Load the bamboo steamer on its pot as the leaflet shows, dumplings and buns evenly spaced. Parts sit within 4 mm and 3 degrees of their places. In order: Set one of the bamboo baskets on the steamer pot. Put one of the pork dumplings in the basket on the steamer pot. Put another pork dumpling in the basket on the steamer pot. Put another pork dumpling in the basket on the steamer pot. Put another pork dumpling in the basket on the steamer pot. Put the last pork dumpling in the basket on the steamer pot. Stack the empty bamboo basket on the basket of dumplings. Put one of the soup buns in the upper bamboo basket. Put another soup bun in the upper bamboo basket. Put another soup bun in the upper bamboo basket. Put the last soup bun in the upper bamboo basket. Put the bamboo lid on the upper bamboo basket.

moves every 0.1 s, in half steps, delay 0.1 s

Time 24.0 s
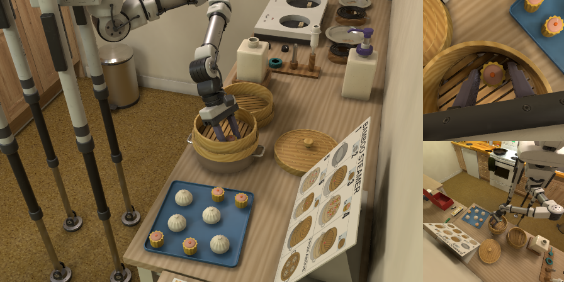C540 R510718514534589469432500427046e501638617

R496442485e493458491
R489434466500502500500
R477448436500506500500
R469470412500508500500
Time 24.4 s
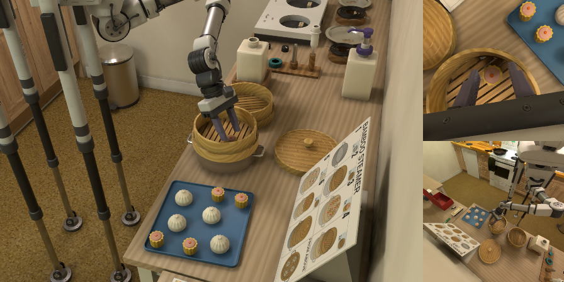C540 R509708511534589468432500427046e500631615

R463490397500508500500
R463498395500508500500
R461504395500508500500
R463506395500508502500
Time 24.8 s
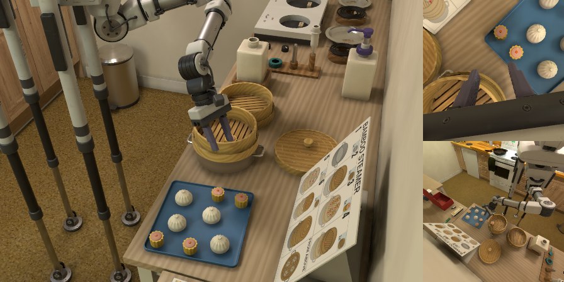C540 R503704491532589467428500431046e503631596

R463510395500508500500e496514394
R463514397500508500500e489516395
R461516397500508500500e485516401
R463520397500508500500
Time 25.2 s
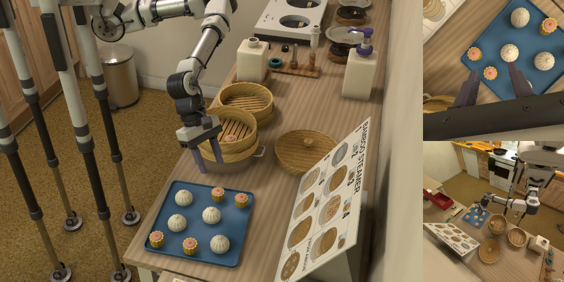C540 R495706470530589465424500435046e502634574

R465524398498508500500
R465530400498508500500
R466536404500508500500
R465542408500508500500
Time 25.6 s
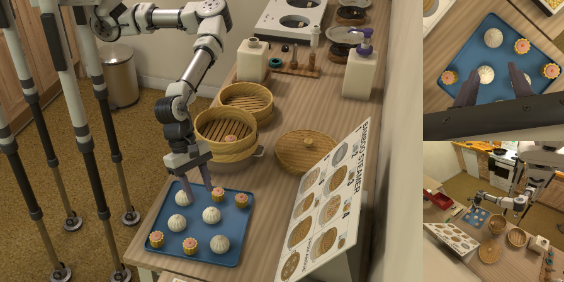C540 R488711449527589464421499439046e497640555

R471546423498506500500
R478550442498504500500
R489544466
R494534483
